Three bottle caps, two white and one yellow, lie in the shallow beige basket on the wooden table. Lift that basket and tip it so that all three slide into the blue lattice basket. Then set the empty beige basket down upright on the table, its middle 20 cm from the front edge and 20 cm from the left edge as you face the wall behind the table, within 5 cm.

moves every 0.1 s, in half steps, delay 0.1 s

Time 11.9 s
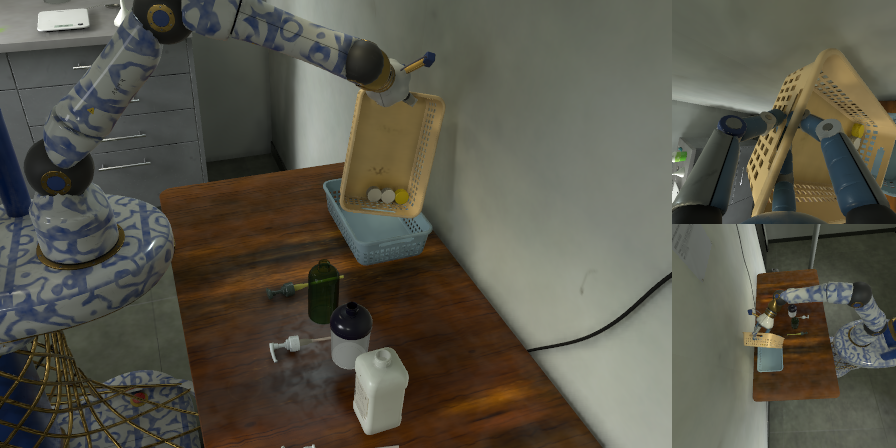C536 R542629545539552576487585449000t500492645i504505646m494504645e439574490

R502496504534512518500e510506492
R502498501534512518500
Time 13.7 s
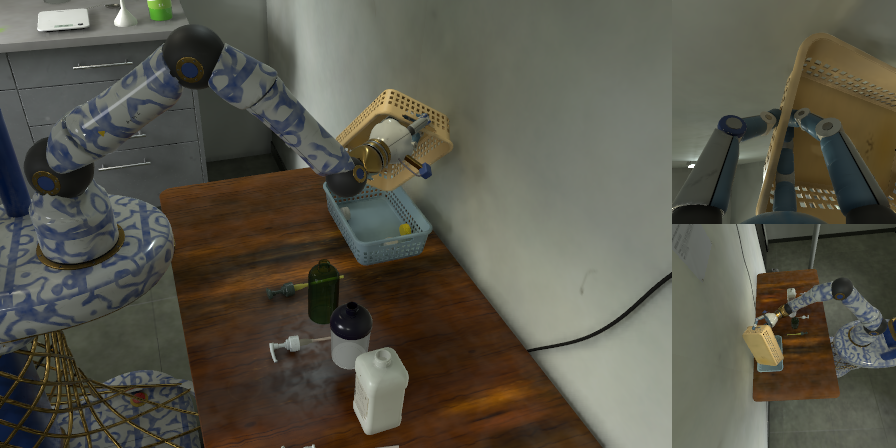C536 R550637531561492579442564551000t500492645i505503646m496505645e452586475

R500500500502500501500
hold
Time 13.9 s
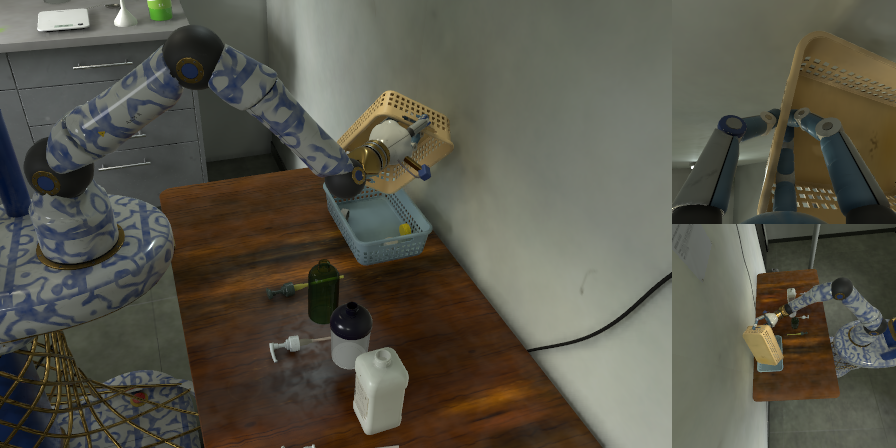C536 R550637531561492579442563551000t500492645i505503646m496505645e452586475

R500498500
hold
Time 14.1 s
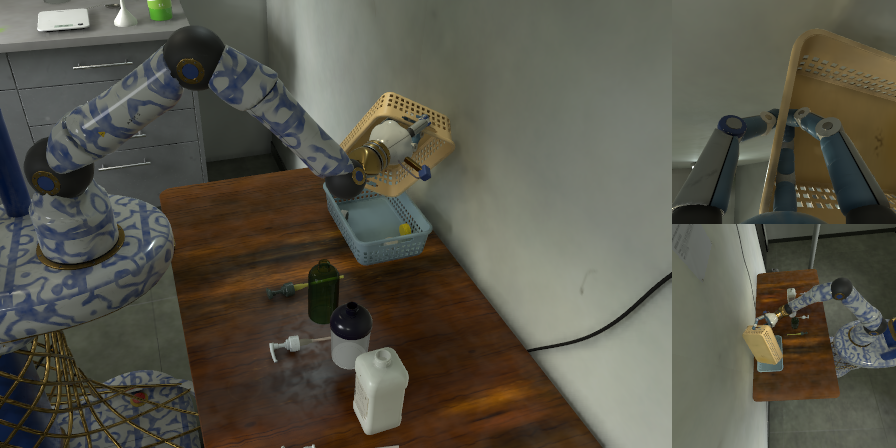C536 R550637531561492579442563552000t500492645i505503646m496506645e452586475

hold
hold
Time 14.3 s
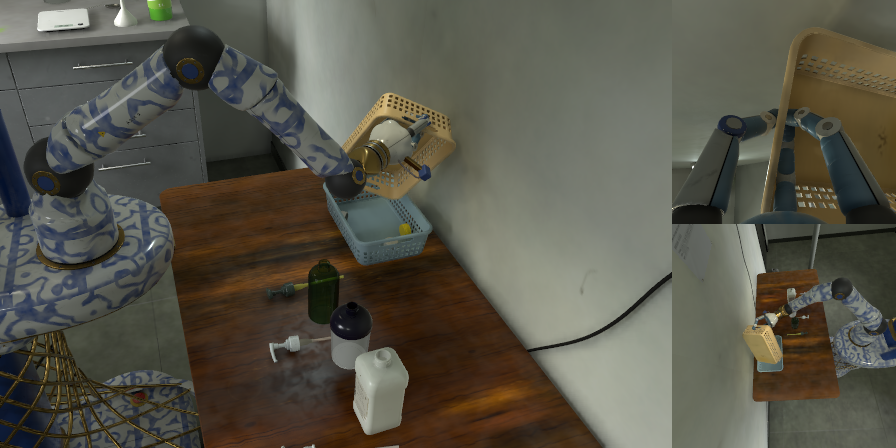C536 R550637531561492579442563552000t500492645i506503646m497506645e452586475

hold
hold
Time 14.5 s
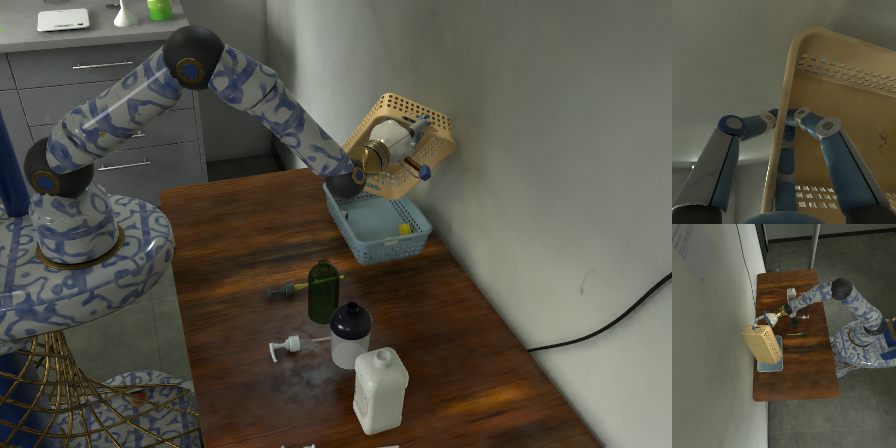C536 R550637531561492579442563552000t500492645i506503646m497506645e452586475

hold
hold
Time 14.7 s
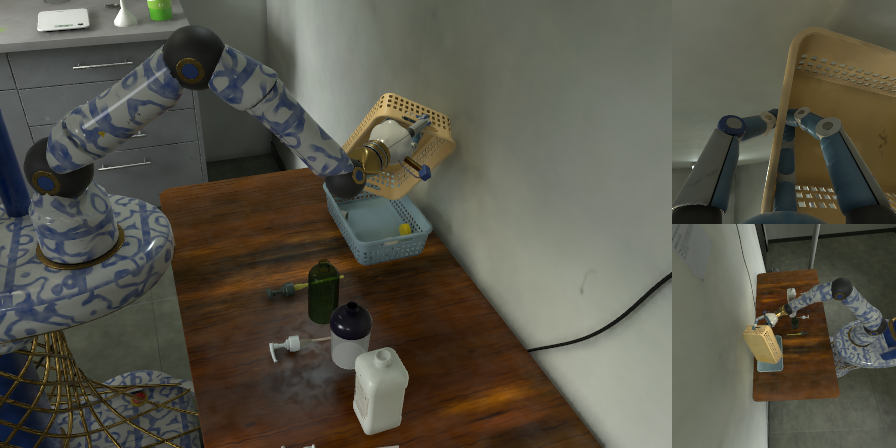C536 R550637531561492579442563551000t500492645i506503646m497506645e452586475

R477488512492500498500
R450474526482500494500e455448525
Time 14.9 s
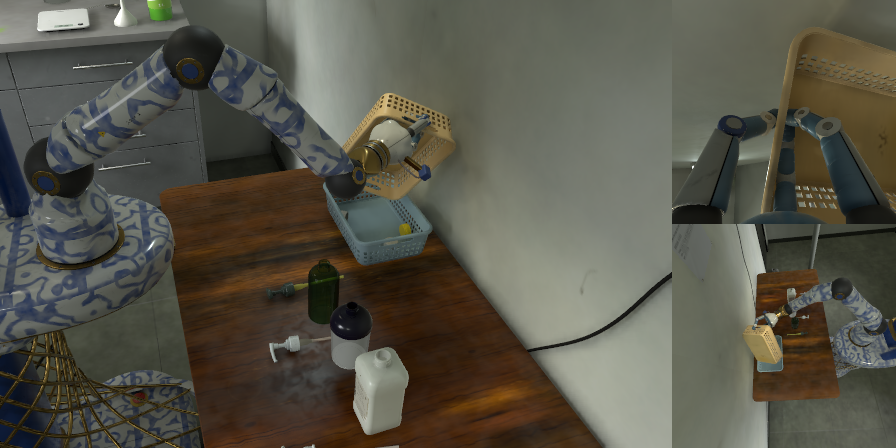C536 R550637531561492579442563551000t500492645i506503646m497506645e452586475

R426462540473502491500
R413460549467502490500
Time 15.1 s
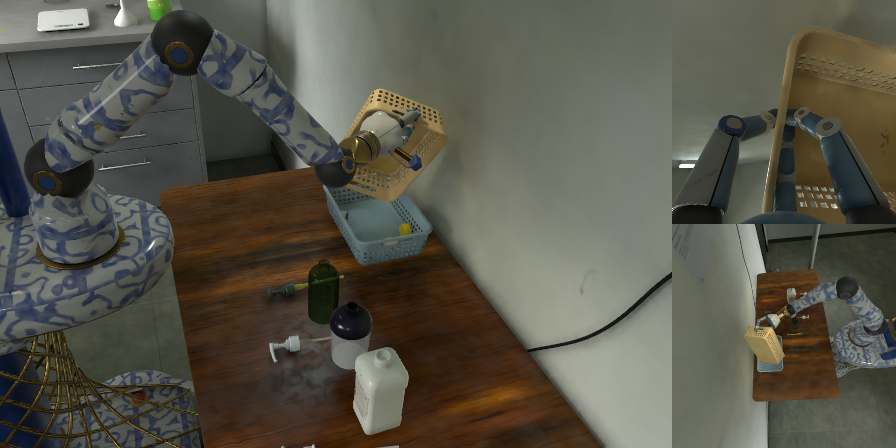C536 R543634534561497579444569546000t500492645i506503646m497506645e448581477

R404462552465500489500
R399466554462498489500
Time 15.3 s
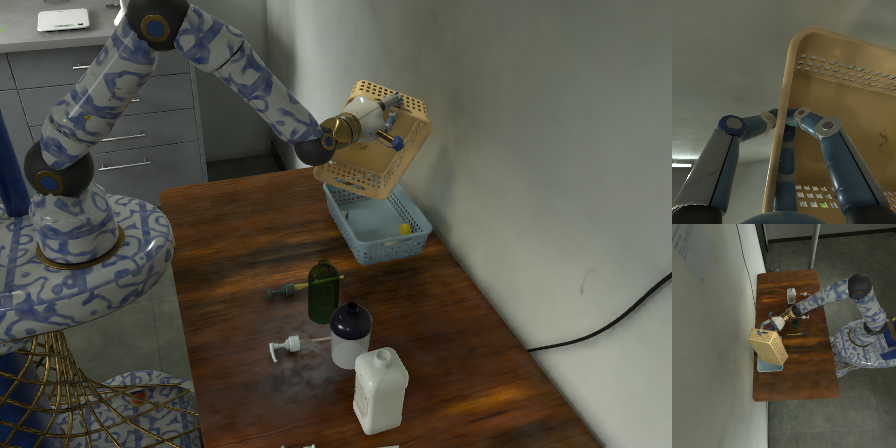C536 R534630539562504578447576537000t500492645i506503646m497506645e439573481

R397472556461498491500
R399478557460498493500
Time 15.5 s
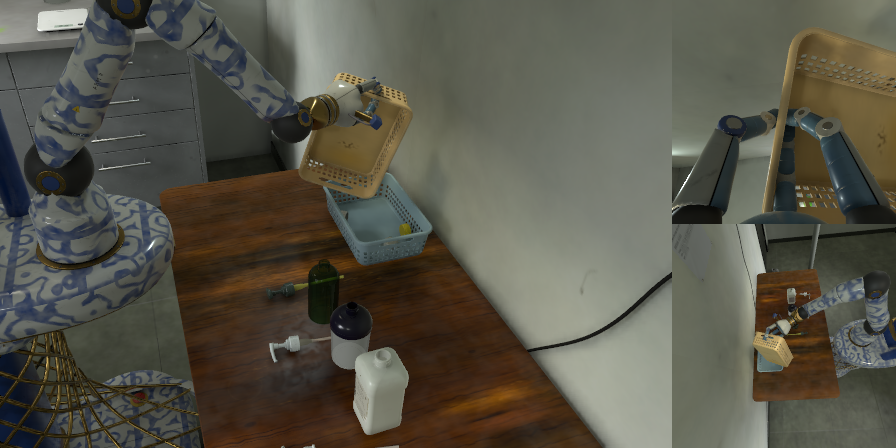C536 R523627545562512578450583526000t500492645i506503646m497506645e428566483

R402484556460498493500
R402488556459498494500
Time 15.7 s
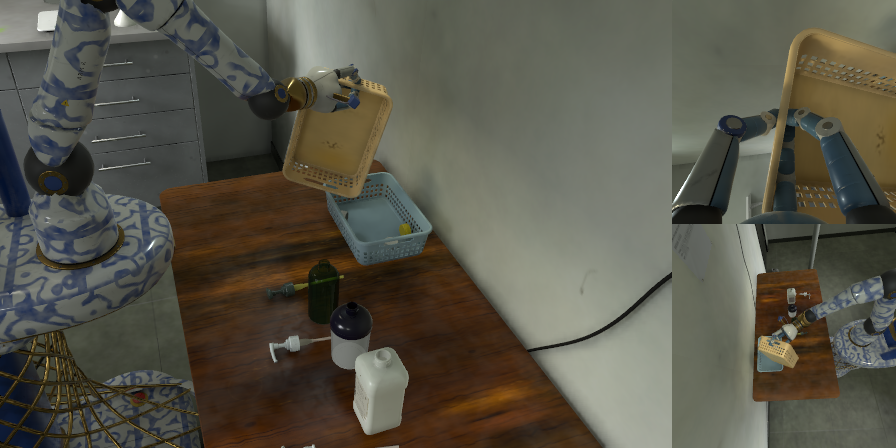C536 R513626550562521575453587514000t500492645i506503646m497506645e417560485

R403492554461496495500
R406494553461494495500
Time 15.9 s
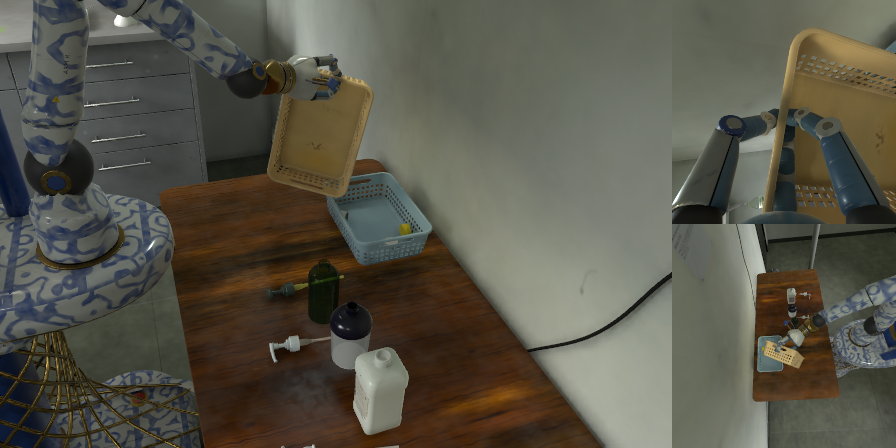C536 R502625556562531572455589501000t500492645i506503646m497506645e406557485

R411496552461494495500
R416498548461494495500
